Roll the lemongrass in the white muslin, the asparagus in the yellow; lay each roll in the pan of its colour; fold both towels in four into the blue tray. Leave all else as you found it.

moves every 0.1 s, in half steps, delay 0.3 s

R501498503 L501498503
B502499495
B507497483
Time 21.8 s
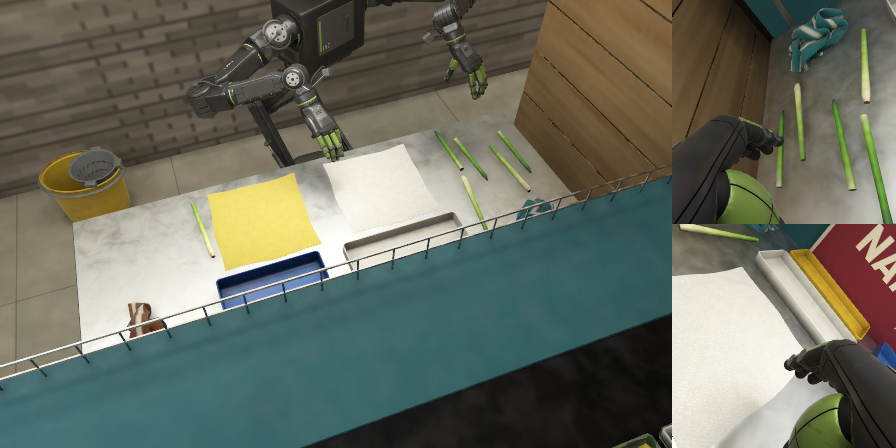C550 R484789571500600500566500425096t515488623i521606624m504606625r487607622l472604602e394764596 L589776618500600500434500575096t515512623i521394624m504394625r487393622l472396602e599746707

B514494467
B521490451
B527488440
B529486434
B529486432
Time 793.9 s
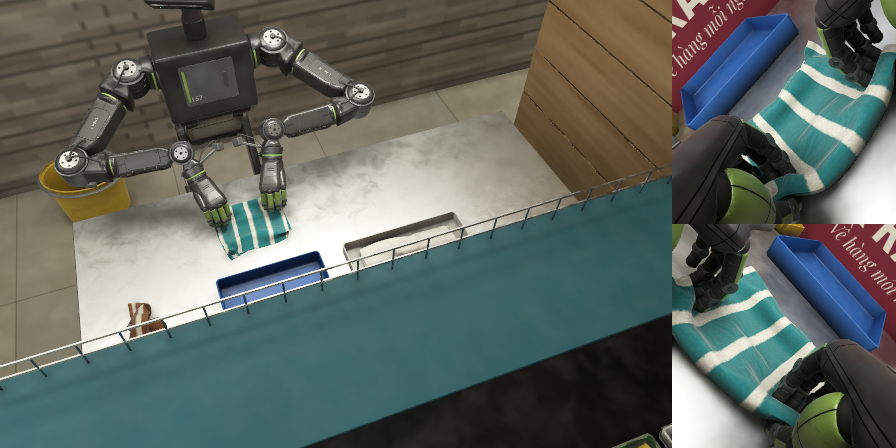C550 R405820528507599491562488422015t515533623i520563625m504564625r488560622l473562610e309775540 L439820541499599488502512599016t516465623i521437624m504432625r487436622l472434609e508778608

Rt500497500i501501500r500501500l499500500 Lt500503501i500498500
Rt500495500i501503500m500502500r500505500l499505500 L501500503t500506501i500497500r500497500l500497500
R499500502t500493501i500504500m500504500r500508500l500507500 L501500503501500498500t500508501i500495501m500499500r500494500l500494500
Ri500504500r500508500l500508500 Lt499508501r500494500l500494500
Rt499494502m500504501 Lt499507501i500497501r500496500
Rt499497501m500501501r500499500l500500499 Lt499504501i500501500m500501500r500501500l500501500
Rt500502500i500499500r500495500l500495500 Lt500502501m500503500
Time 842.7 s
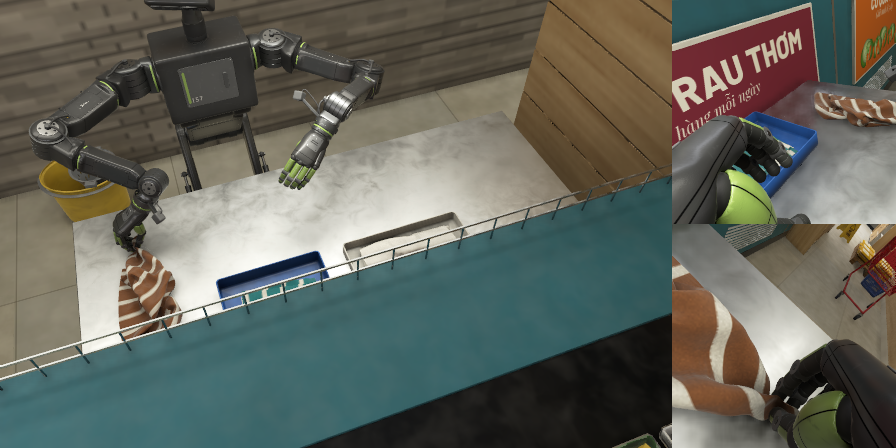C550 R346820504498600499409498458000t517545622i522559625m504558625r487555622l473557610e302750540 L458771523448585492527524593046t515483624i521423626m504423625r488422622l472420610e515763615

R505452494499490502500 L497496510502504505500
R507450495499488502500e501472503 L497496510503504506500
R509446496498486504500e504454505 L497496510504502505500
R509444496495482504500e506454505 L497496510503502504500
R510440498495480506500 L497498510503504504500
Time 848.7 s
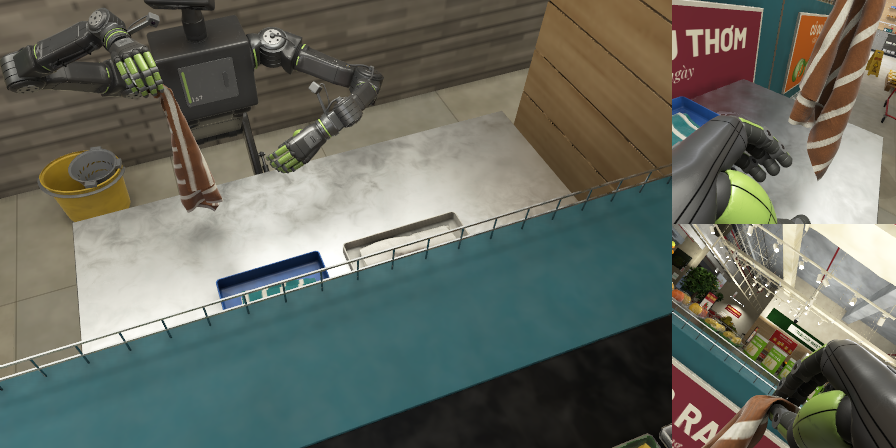C550 R392691513542567438537426444000t518547621i521561625m505558625r487554622l472556610e294712561 L450767539427564524541514590047t515484624i521422626m504422625r488422622l472420609e515769617

hold
hold
hold
hold
hold
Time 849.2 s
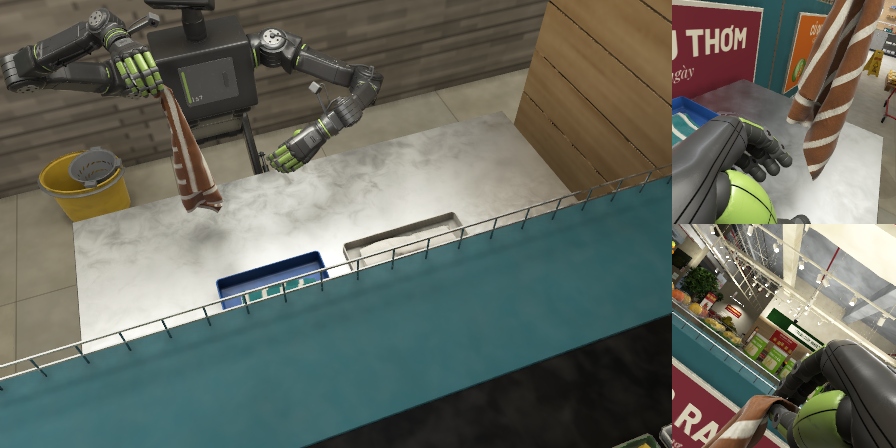C550 R392691513542567438537426444000t518547621i521561625m505558625r487554622l472556610e294712561 L450767539427564524541514590047t515484624i521422626m504422625r488422622l472420609e515769617

hold
hold
hold
hold
hold
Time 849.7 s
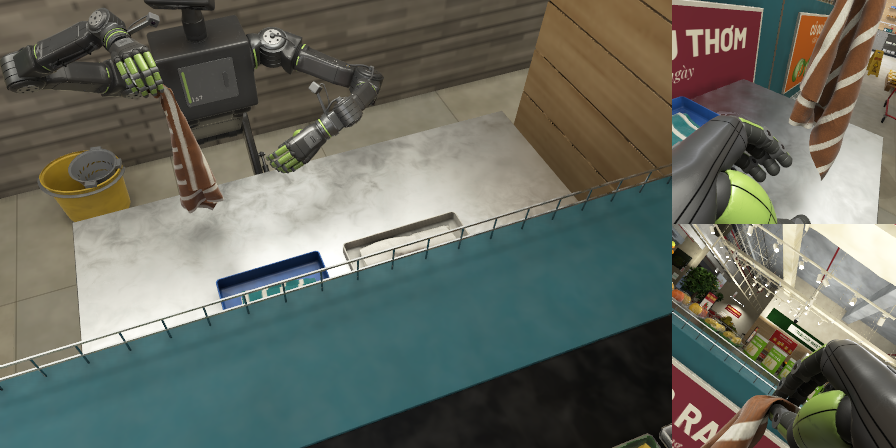C550 R392691513542567438537426444000t518547621i521561625m505558625r487554622l472556610e294712561 L450767539427564524541514590047t515484624i521422626m504422625r488422622l472420609e515769617

hold
hold
hold
hold
hold
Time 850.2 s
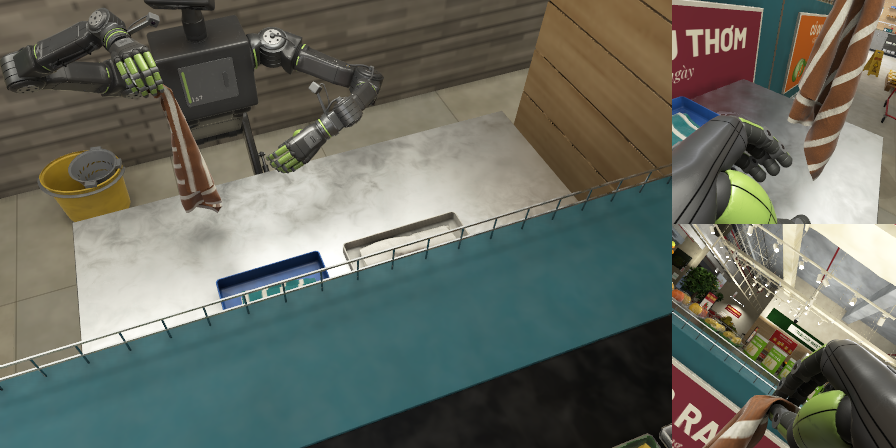C550 R392691513542567438537426444000t518547621i521561625m505558625r487554622l472556610e294712561 L450767539427564524541514590047t515484624i521422626m504422625r488422622l472420609e515769617

hold
hold
hold
hold
hold
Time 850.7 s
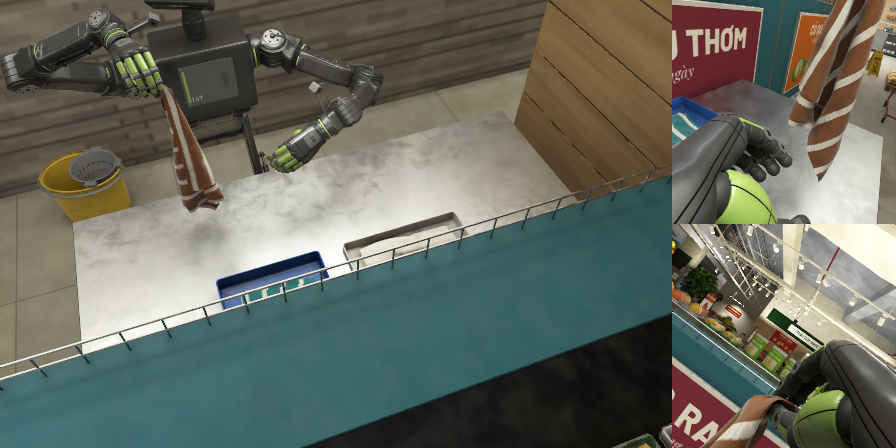C550 R392691513542567438537426444000t518547621i521561625m505558625r487554622l472556610e294712561 L450767539427564524541514590047t515484624i521422626m504422625r488422622l472420609e515769617

hold
hold
hold
hold
hold
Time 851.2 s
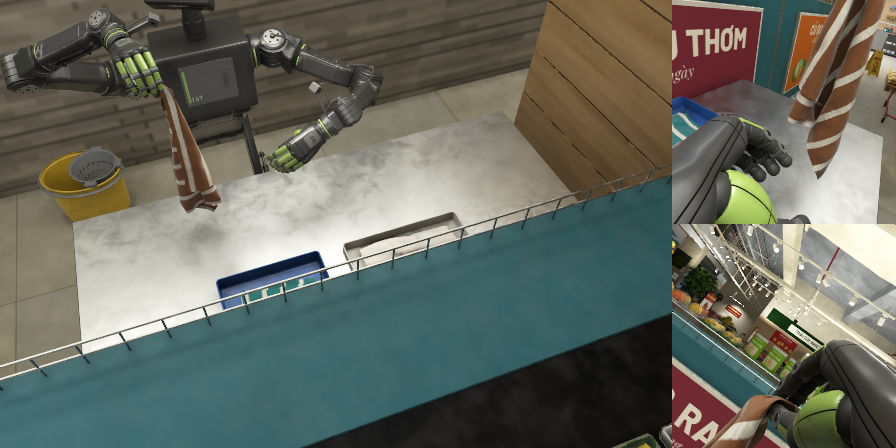C550 R392691513542567438537426444000t518547621i521561625m505558625r487554622l472556610e294712561 L450767539427564524541514590047t515484624i521422626m504422625r488422622l472420609e515769617

hold
hold
hold
hold
hold
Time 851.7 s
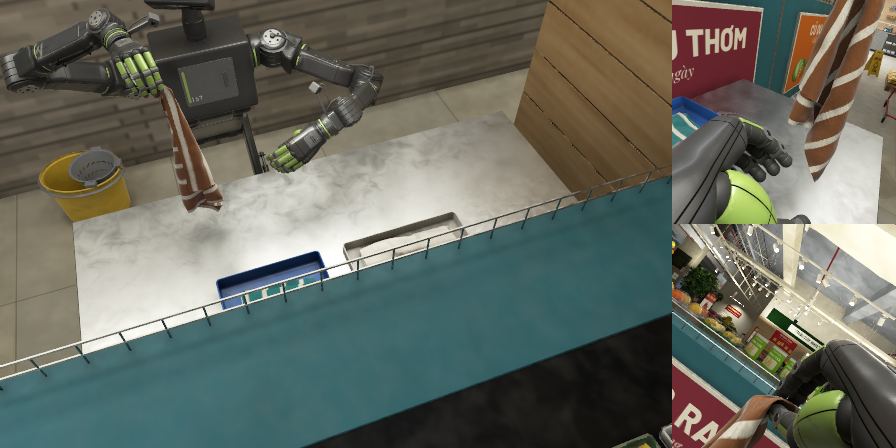C550 R392691513542567438537426444000t518547621i521561625m505558625r487554622l472556610e294712561 L450767539427564524541514590047t515484624i521422626m504422625r488422622l472420609e515769617

hold
hold
hold
hold
R501498503502504501500 L496496503500498500500
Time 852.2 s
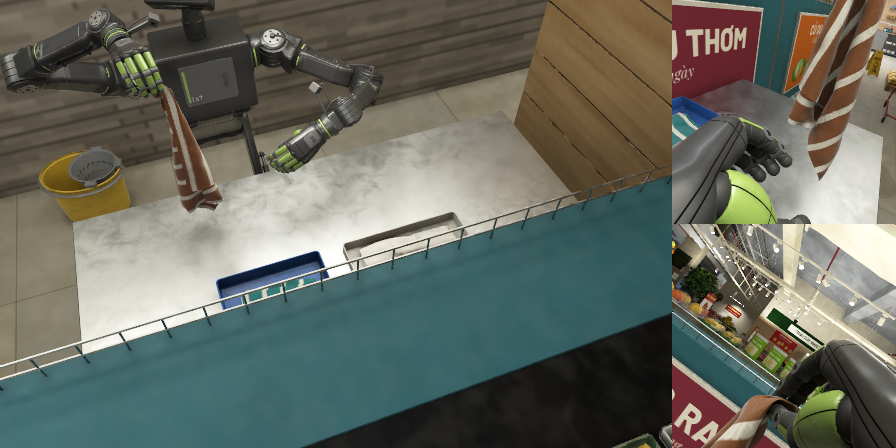C550 R392691513542567438537426444000t518547621i521561625m505558625r487554622l472556610e294712561 L450767539427564524541514590047t515484624i521422626m504422625r488422622l472420609e515769617

R501498503506508501500 L495496502500494500500
R504498502509512500500 L494494503500490500500
R504500500512514499500 L493494505502488501500
R504500500513516498500 L491494504502486501500
R506500501514520498500 L487494502502484501500
R504500500514520498500 L487492502502484501500
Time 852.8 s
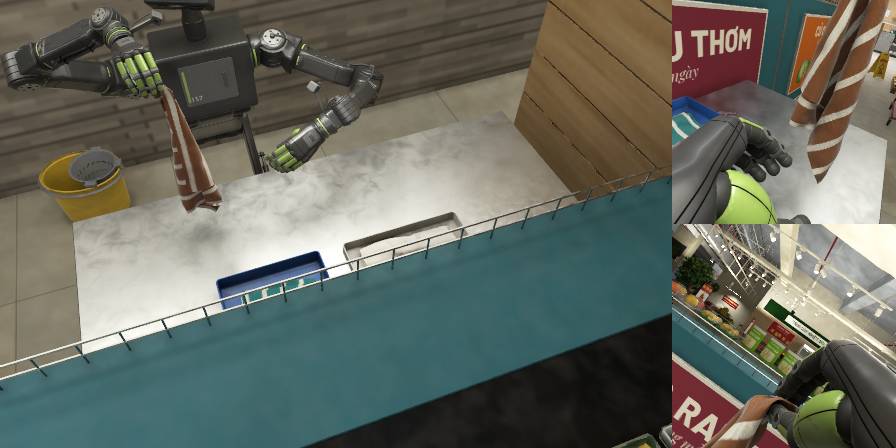C550 R393691513538570439534428439000t518547621i521561625m505558625r487554622l472556610e296709561 L449766539426564521537514592047t515484624i521422626m504422625r488422622l472420609e515769618

R504500500513520496500 L489492503502484501500
R504502500514520494500 L489492503502484501500
R504502500514520494500 L487492504502484501500
R504502500513520496500 L487492504502484501500e505484512
R503500499513520493500 L489492503502486501500e507480513
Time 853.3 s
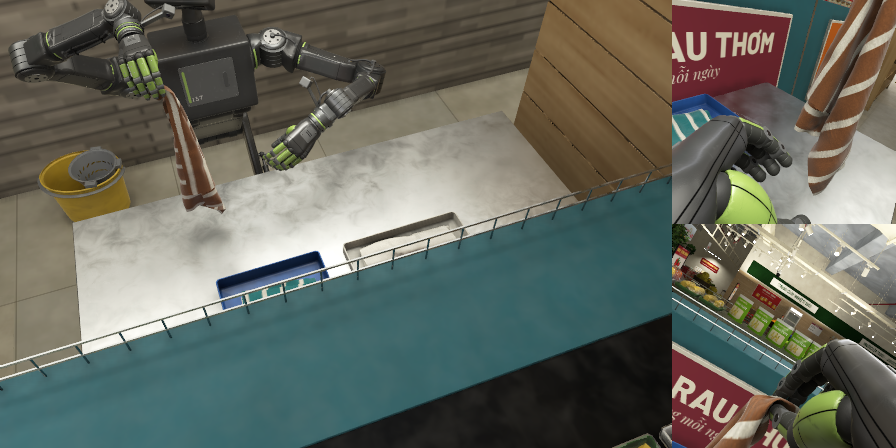C550 R394692512530576443521436426000t517547621i521561625m505558625r487554622l472556610e304703561 L447765539423562511524512596047t515484624i521422626m504422625r488422622l472420609e517767622

R503500499511518492500 L489494503502486501500e504486509
R503502499511518492500 L487494504502484501500
R503500499512520490500 L487492504500484500500
R503502499512520490500 L489492503500486500500
R503502499512520490500 L487494502502486501500
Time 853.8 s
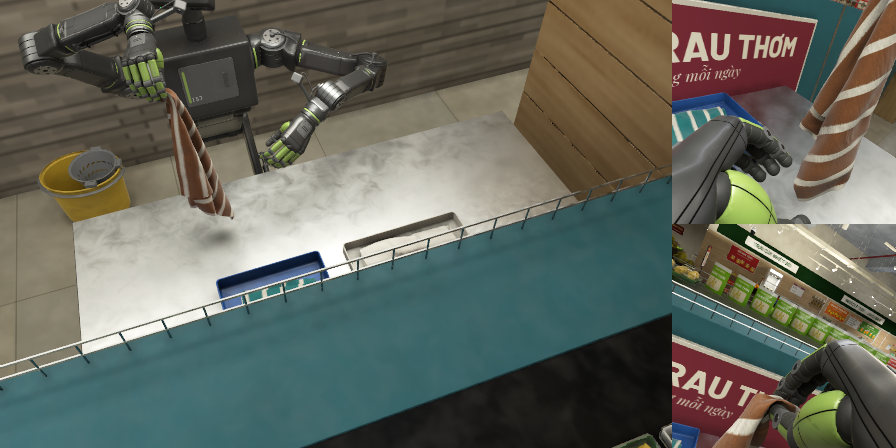C550 R395694512525582448503446416000t517547621i521561625m505558625r487554622l472556610e311698561 L444764540421561502510510599047t515484624i521422626m504422625r488422622l472420609e519764626

R503502499509520491500 L487492502502484501500
R502500501506516492500 L484492505502480501500
R501498503504510493500 L481490506502478501500
R499498502503508495500 L479488505504476502500
R497500501505508496500 L480490503504476502500
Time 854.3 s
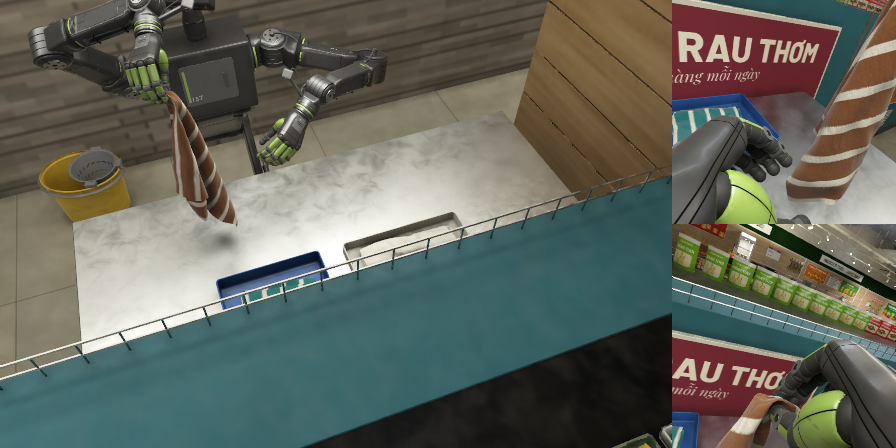C550 R397695511523585452482456412000t517547621i521561625m505558625r487554622l472556610e319695562 L441762540421561491495509599047t515484624i521422626m504422625r488422622l472420609e519761628

R498500499505508496500 L480490503501474503500
R500500500503510495500 L479490505501474503500
R501500503504510493500 L481490506503476504500
R499500502505512491500 L484490505502480501500
R500500500506516489500 L485492503502484501500
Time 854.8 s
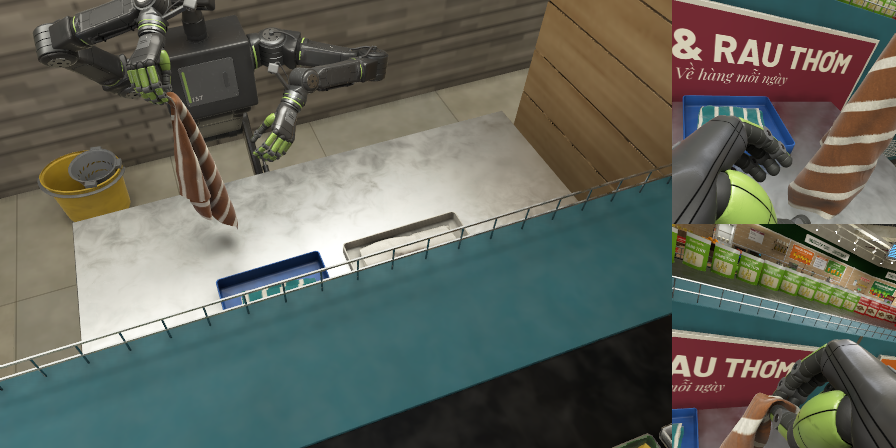C550 R397695511524586454473460412000t517547621i521561625m505558625r487554622l472556610e322694562 L436760540424560475474507596047t515484624i521422626m504422625r488422622l472420609e519758626

R503502499506520488500 L487492502502484501500
R503502499505520487500 L489494503501486503500
R502502501505520487500 L489494503501488503500
R501502503505520487500 L488494505502488501500
R502502501505520487500e520492506 L488492505500486500500
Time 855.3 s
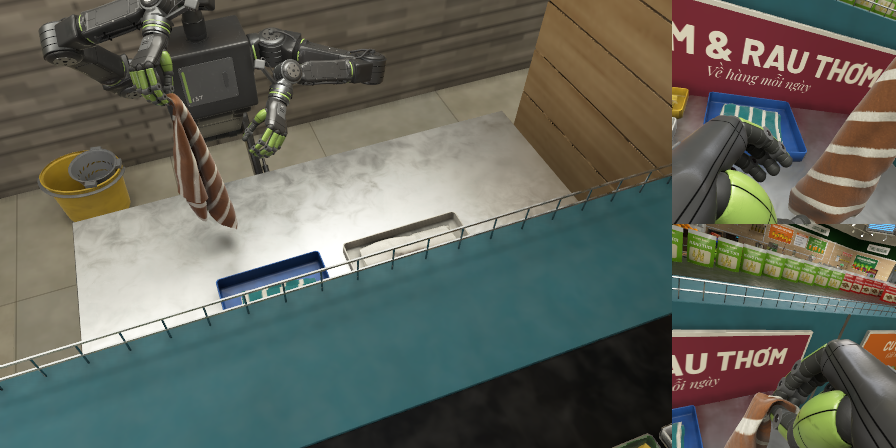C550 R398696511525586455458467415000t517547621i521561625m505558625r487554622l472556610e326693562 L433758540429559462456504590047t515484624i521422626m504422625r488422622l472420609e517757619

R500502500502520488500 L487494502500488500500
R501502503502520488500e519488512 L487494502500488500500
R502502501503520486500e519486516 L489494503502488501500
R504500502501520485500 L489494503501488503500
R502502501500522487500 L489494503499488502500
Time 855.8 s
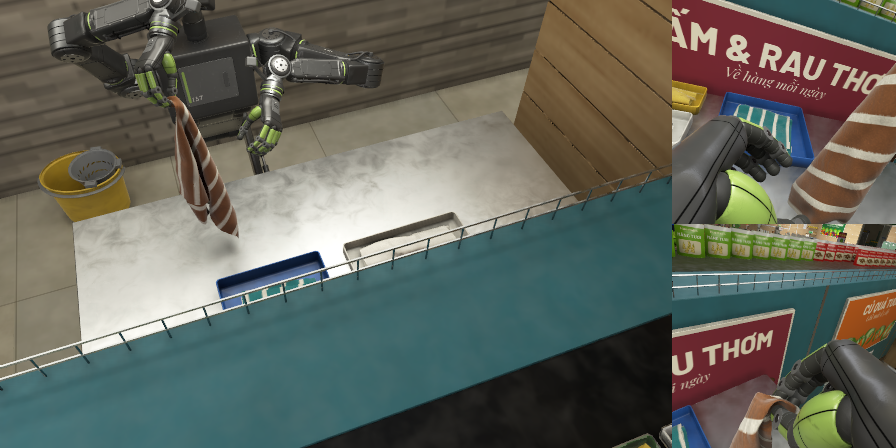C550 R399697510527584453439477424000t517547621i521561625m505558625r487554622l472556610e331691563 L430757540433558454446503584047t515484624i521422626m504422625r488422622l472420609e515755613

R502502501500520487500 L489494503500488500500
R502502501498520486500e517492511 L489494503502486501500
R501502503498520486500e518486518 L489492503501486503500
R501502503498522487500 L488492505499488502500
R501502503498520487500 L488494505500490500500
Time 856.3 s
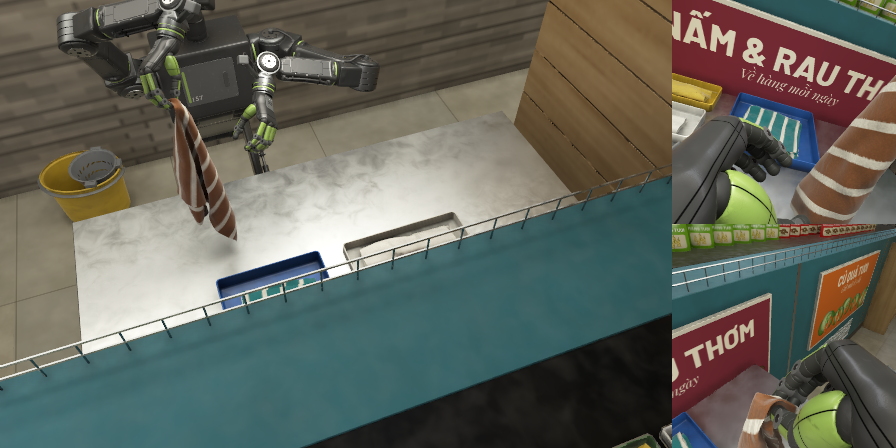C550 R401698510529581448422488438000t516547621i521561625m505559625r487554622l472556610e337688566 L428756541438558447435502576047t515484624i521422626m504422625r488422622l472420609e510752604

R502502501498518487500m500491496 L490496502500490500500
R502502501498516490500 L491494500500490500500
R501502503499514493500 L490496502502492501500
R499500502499510493500 L494496503502494501500
R498498504497506496500
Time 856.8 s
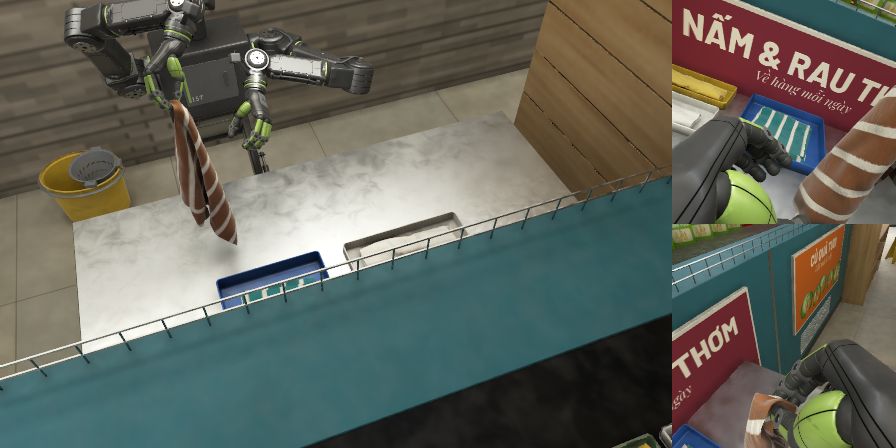C550 R402699509528576441411497454000t516547621i521561625m505559625r487554622l472556610e342687567 L426754541444557440427501569047t515484624i521422626m504422625r488422622l472420609e505749598

R498498504
R498498504500500500500
hold
L497498501
hold
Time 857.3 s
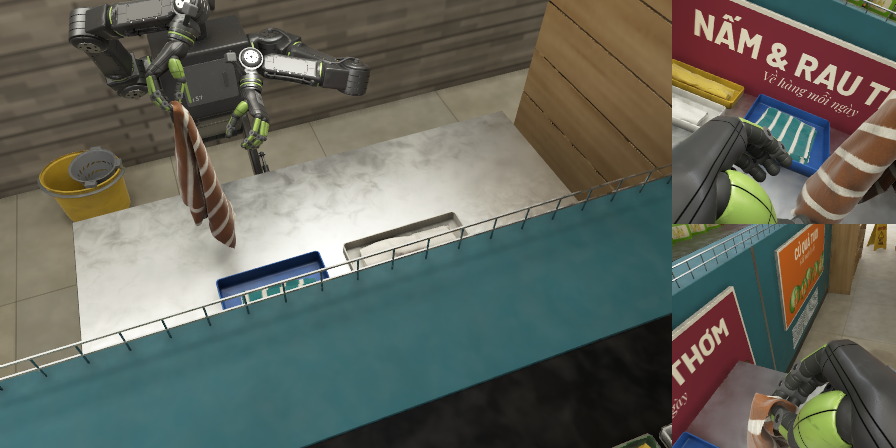C550 R402699509527574438408500460000t516547621i521561625m504559625r487554622l472556610e343687568 L425754541446557439425500566047t515484624i521422626m504422625r488422622l472420609e504748596

hold
hold
hold
hold
hold
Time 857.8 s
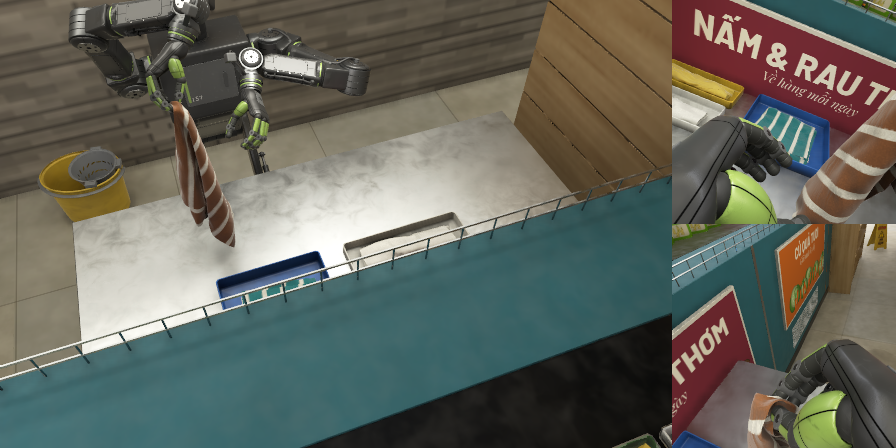C550 R402699509527574439408500460000t516547621i521561625m504559625r487554622l472556610e343687567 L425754541446557439425500566047t515484624i521422626m504422625r488422622l472420609e504748596

hold
hold
hold
hold
hold
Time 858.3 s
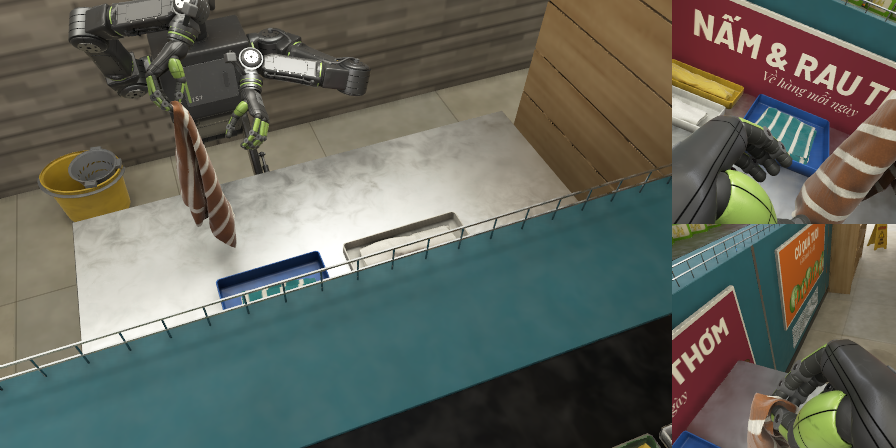C550 R402699509527574439408500460000t516547621i521561625m504559625r487554622l472556610e343687567 L425754541446557439425500566047t515484624i521422626m504422625r488422622l472420609e504748596

hold
hold
hold
R496498503
hold
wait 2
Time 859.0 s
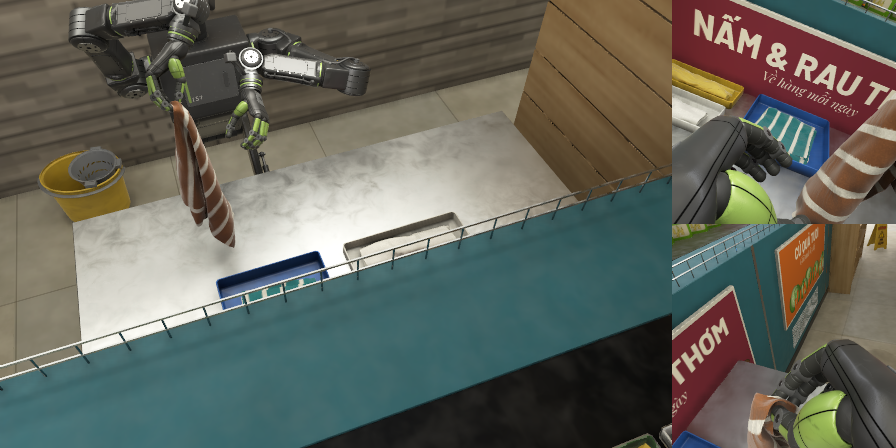C550 R402699509527574439408500460000t516547621i521561625m504559625r487554622l472556610e343687567 L425754541446557439425500566047t515484624i521422626m504422625r488422622l472420609e504748596

R501498503501500498500 L493498501498496499500
R504498502502500496500 L487496500497492501500i500501500r500501500e482484482
R506498501502500492500 L481494497499490502500m500501500e474472477
R506498501503500490500 L478494495499486502500t500499500l500501500e467472469
R508498502505500491500 L473494495499484502500e458470464
R510498503505500491500 L471494496497484501500i500501500e451464465
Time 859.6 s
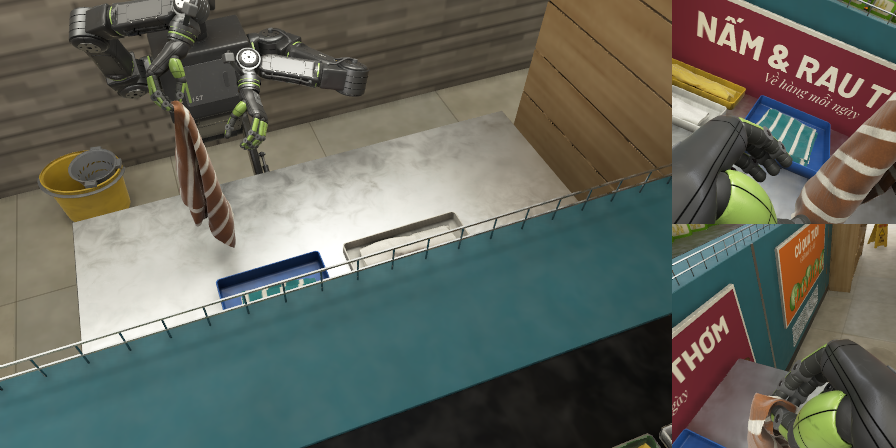C550 R402699509528575439409501460000t516547621i521561625m504559625r487554622l472556610e343688567 L424754540447557437423500564047t515484624i521422626m504422625r488422622l472420609e502747594

R512498504503500490500 L471494496497482501500e448462466
R512496504503500490500 L471492496497482501500t500499500r500501500e445466467
R511498501506500489500 L471492496497482501500m500501500e445466471
R511498501506500489500 L471492494497482501500i500501500m499500500l501501500e448468475
R512498502504500488500 L470492493497484501500m500501500e447462481
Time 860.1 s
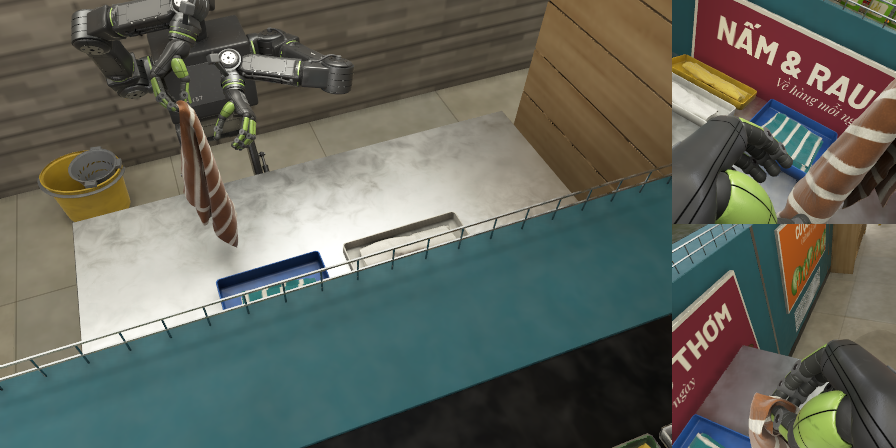C550 R406699510534574442409510460000t516547621i521561625m504559625r487554622l472556610e345688567 L418753538456555429415500552045t515483624i521424626m504423625r488422622l472421609e490738585

R514498503503500490500 L471494496497484501500r500501500l500501500e447454488
R513498505503500490500 L471494496497482501500t500495500i500503500m500501500e445448494
R512498504506500489500 L471492496497482501500t500499500i500501500r500501500l500501500e440448498
R512498502506500489500 L471492496497482501500t500495500i500503500m500502500e441452501
R512498502503500490500 L473492495497484501500t500501500i500499500m500501500r500501500e444458503
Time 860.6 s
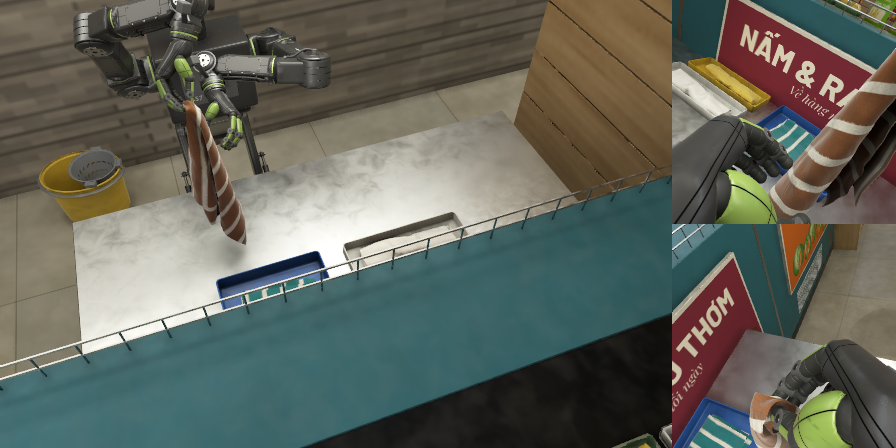C550 R410699509542573445411521461000t516546621i521561625m504559625r487554622l472556610e347689565 L410751536469553421407500537043t515482624i521425626m504424625r488424622l472422609e472724579

R512498502503500490500 L475494496497484501500i500499500e448464504
R510498503503500490500 L477494497498486499500e451472504
R509498505503500495500 L481494497498488499500e462482503
R507496504502500496500 L487494500499492502500e474486502
L495498502499496502500
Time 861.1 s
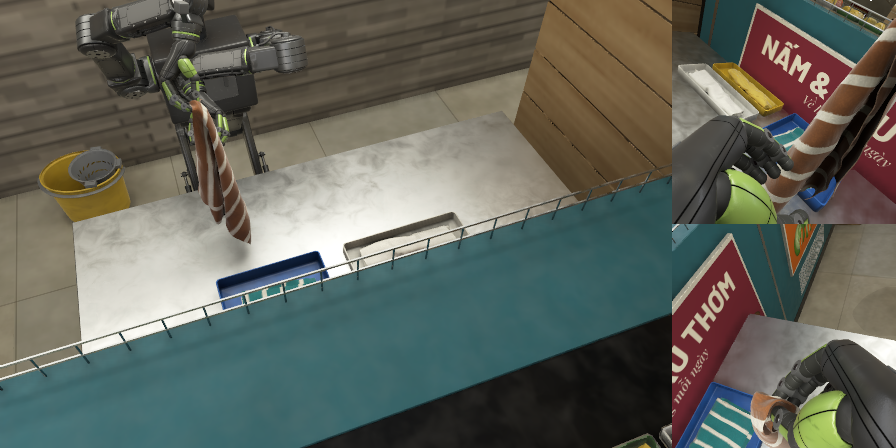C550 R413699509548571448413531462000t516546621i521561625m504559625r487554622l472556610e348690565 L403750534481550416403500522039t515480624i521426626m504426625r488425622l472423609e460715579

hold
hold
hold
hold
hold
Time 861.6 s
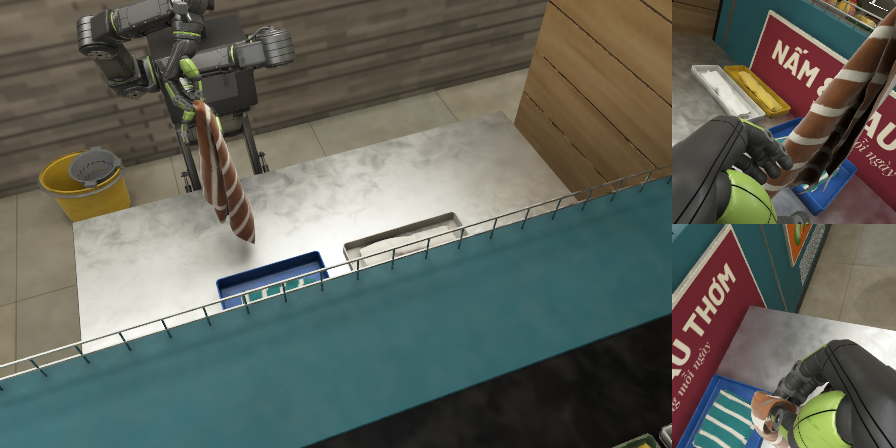C550 R415699510550570449414534462000t516546621i521561625m504559625r487554622l472556610e348690564 L400749533486550414401500516040t515481624i521426626m504426625r488425622l473423609e453712580

hold
hold
hold
hold
hold
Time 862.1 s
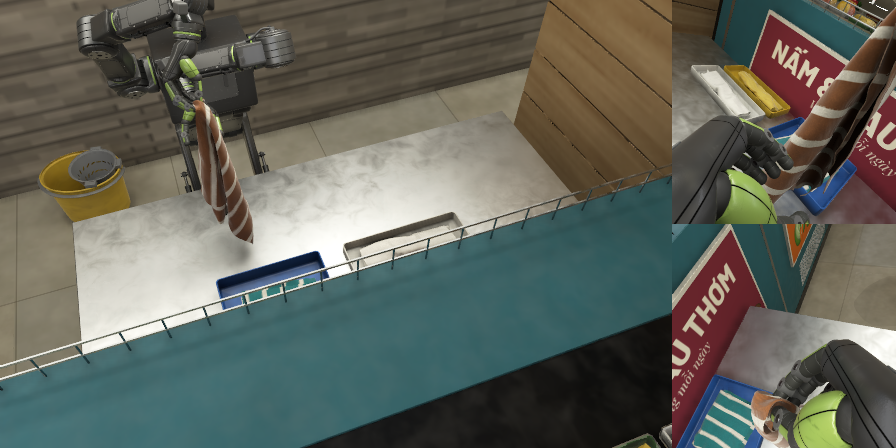C550 R414699510550570449414534462000t516546621i521561625m504559625r487554622l472556610e348690564 L400749533486550414401500516040t515481624i521426626m504426625r488425622l473423609e454712580

hold
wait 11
R503498504
hold
hold
hold
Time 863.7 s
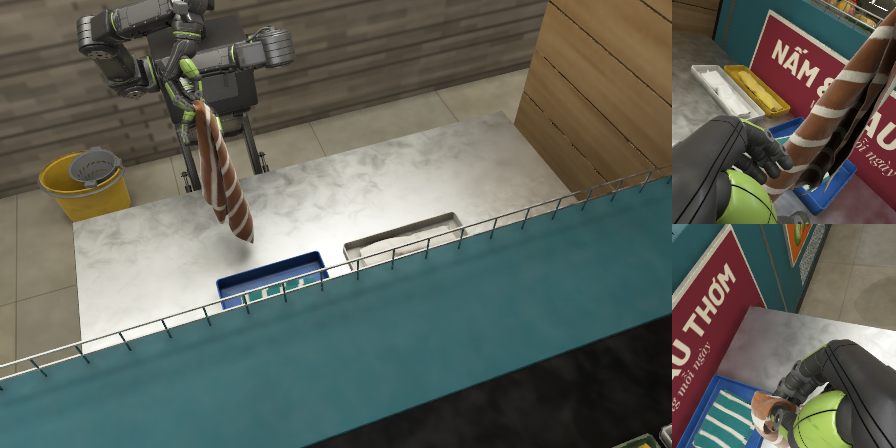C550 R414699510550570449414534462000t516546621i521561625m504559625r487554622l472556610e348690564 L400749533486550414401500516040t515481624i521426626m504426625r488425622l473423609e454712580

hold
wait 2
L498504499500496500500t500499500i500501500r500501500l500502500
L496514495500490500500t501493499i500504499m500502500r500503500l500504500e476498499
L491526491498484499500t500497500i500503500m500503500e459498497
L487534486498480499500t500492499i500505500r500504500l500504500e446504495
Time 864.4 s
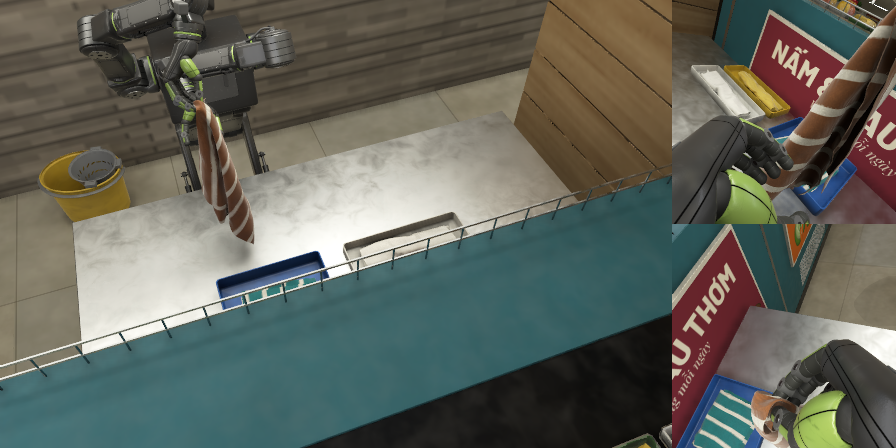C550 R415699510550570449414534462000t516546621i521561625m504559625r487554622l472556610e349690564 L400749533486550414401500516040t515481624i521426626m504426625r488425622l473423609e454712580

L486536479498478499500t500499500i500502500m500504500e444512491
L489532474497478501500t500494499i500504499m500502500r500504500l500503500e448516491
L492528471497480501500t500500501i500502500m500503500
R503498504 L495524470498482499500t500495499i500503499l500502500
L498516474498484499500t500501501i500501501m500502500
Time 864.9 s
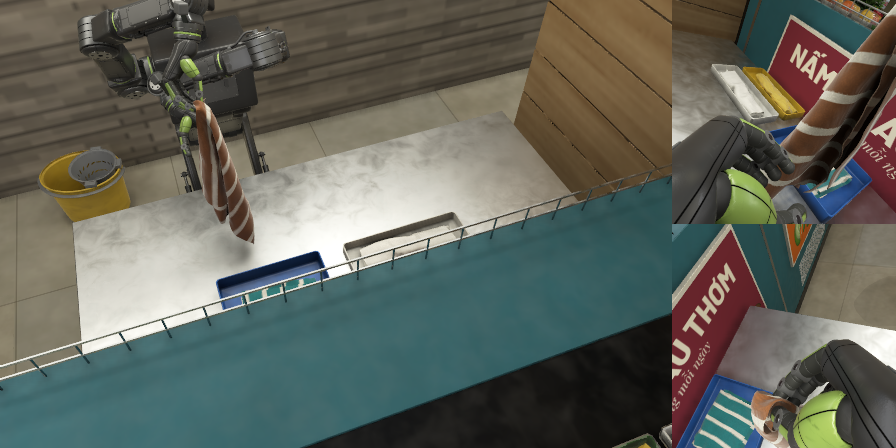C550 R415699510550570449414534462000t516546621i521561625m504559625r487554622l472556610e349691564 L398757529499549413400500501029t515474624i521431625m504429625r488430622l472428609e442713578

L498510483498490499500t500493498i500503499m500502499
L499504493t500502500i500498500m501500500
Lt500503501i500499501m500500501
L503496504499500502500i500499501m500500501
hold
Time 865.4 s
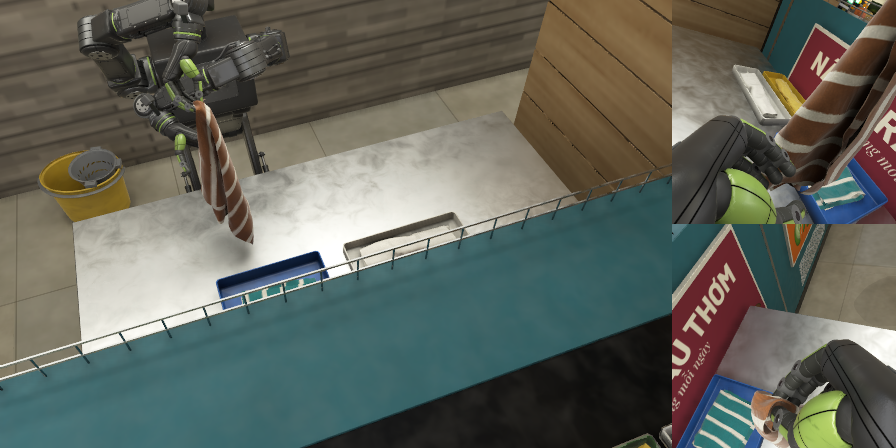C550 R415699509550570449414534462000t516546621i521561625m504559625r487554622l472556610e349690564 L397763521513547413401501485022t515470624i521434625m504433625r488432622l472431610e433719576

L501498503
hold
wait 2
L504496497
L509496491
L512496486e510508494
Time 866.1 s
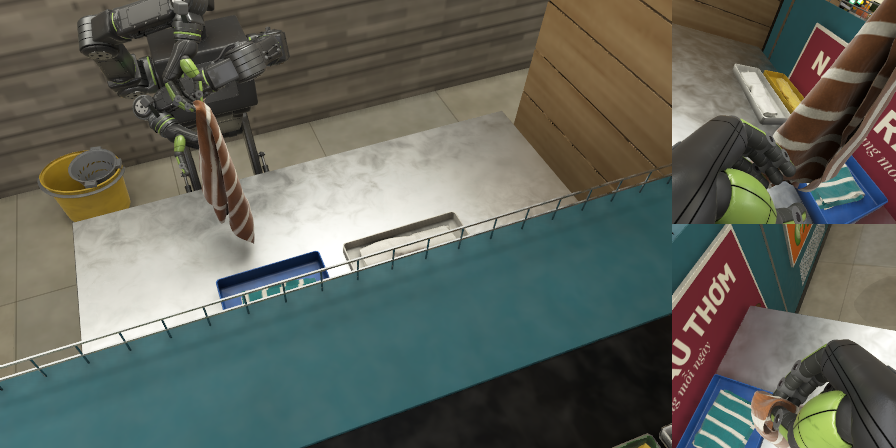C550 R415699510550570449414534462000t516546621i521561625m504559625r487554622l472556610e349690564 L397763521513547413401500485025t515473625i521434625m504433626r488432622l472431610e433719576

L514496482e514514491
L514494478e516516490
L515494476e516518490
L516494477e515514492
L513496480e513514493
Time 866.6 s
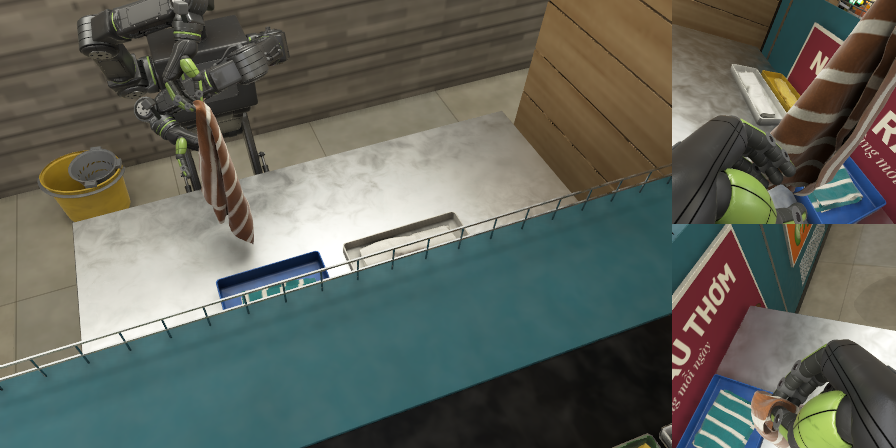C550 R415699510550570449414534462000t516546621i521561625m504559625r487554622l472556610e349690564 L399763518513547413401500485025t515473625i521434625m504433626r488432622l472431610e435720575

L510496480e508514493
L508498484e505514494
L507496486e505514494
L504498488e504518493
L501498489e498514495
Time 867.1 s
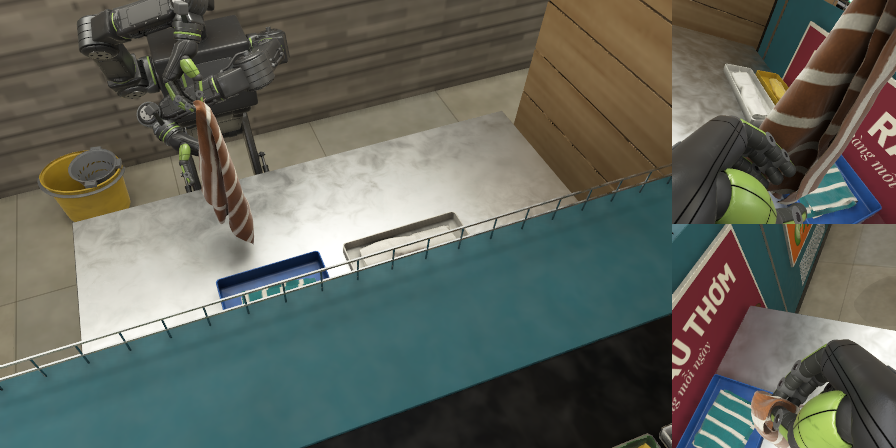C550 R415699510550570449414534462000t516546621i521561625m504559625r487554622l472556610e349690564 L402762511513547413401500485025t515473625i521434625m504433626r488432622l472431610e438724573

L497498489e496514495
L494498490
L492498489
L495496488
L498498487e496514495
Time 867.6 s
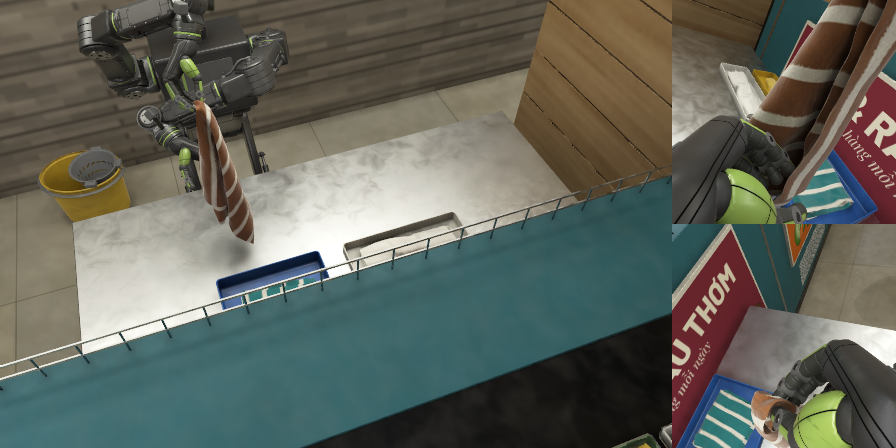C550 R415699510550570449414534462000t516546621i521561625m504559625r487554622l472556610e349690564 L403762507513547413401500485025t515473625i521434625m504433626r488432622l472431610e438728571

L501498489e499520493
L503498490e500516496
L504498493e499510497
L503498495
hold
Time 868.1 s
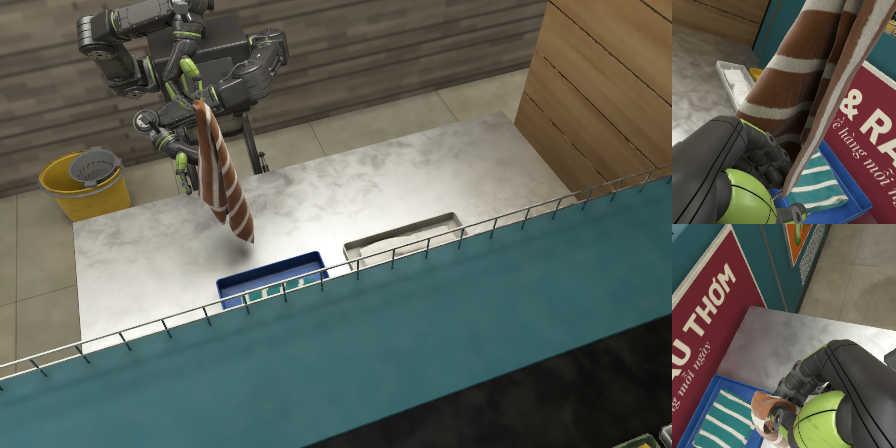C550 R415699510550570449414534462000t516546621i521561625m504559625r487554622l472556610e349690564 L401762503514547413401500485025t515473625i521434625m504433626r488432622l472431610e436731570

hold
hold
hold
hold
hold
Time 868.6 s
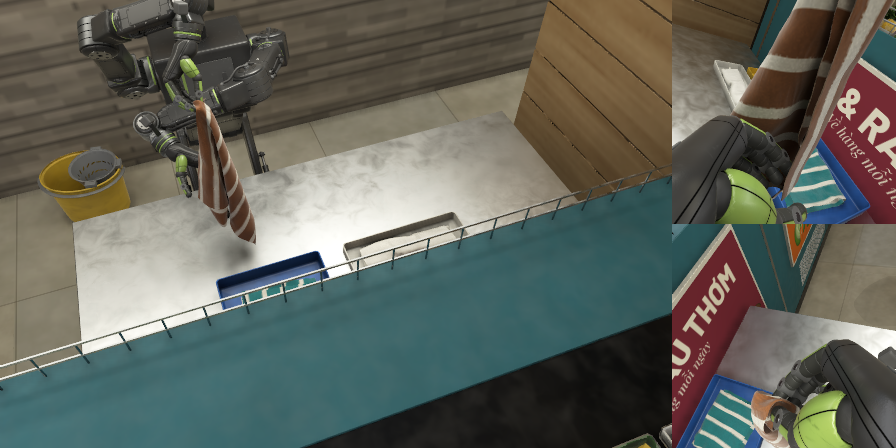C550 R415699510550570449414534462000t516546621i521561625m504559625r487554622l472556610e349690564 L402762501513547413401500485025t515473625i521434625m504433626r488432622l472431610e436732570

hold
hold
hold
hold
hold
hold
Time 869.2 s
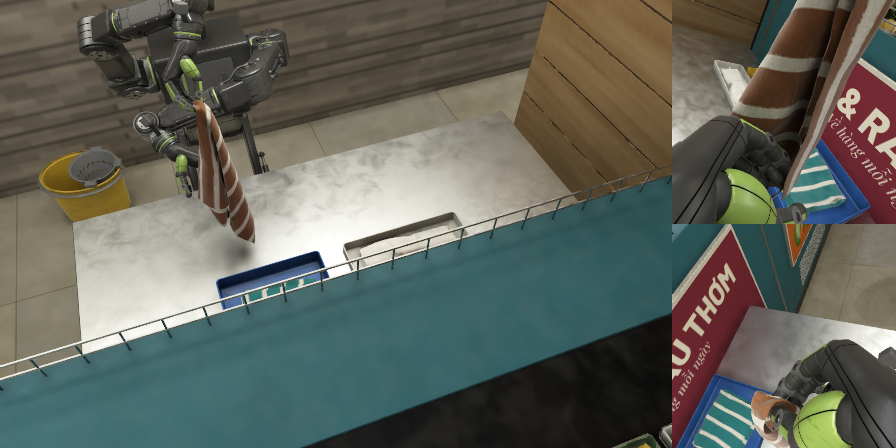C550 R415699510550570449414534462000t516546621i521561625m504559625r487554622l472556610e349690564 L402762501513547413401500485025t515473625i521434625m504433626r488432622l472431610e436732570

hold
L503498504
L506498505
L511498506
L512496506
L514496507
L512498506
L511498506
